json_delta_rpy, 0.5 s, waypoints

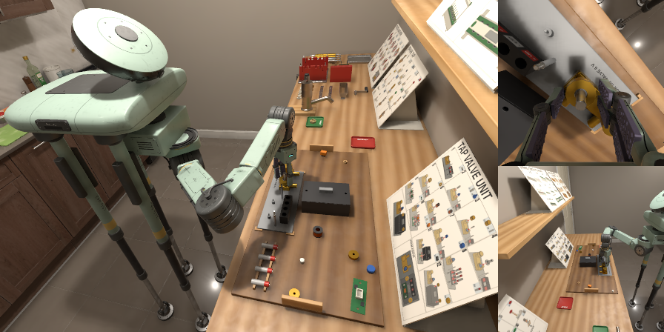R 565 77 69, -1 0 -100, -70 72 1, 50. Base. Camera 723 -694 727, -28 75 -60, 96 26 -12

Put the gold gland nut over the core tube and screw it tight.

{"arm": {"position": {"x": 0.1, "y": -0.3, "z": 0.1}, "rotation": {"roll": -0.1, "pitch": -0.1, "yaw": 6.3}, "grip": 0.31}, "base": {"forward": 0.1, "left": -0.1, "turn_left": 0.0}}
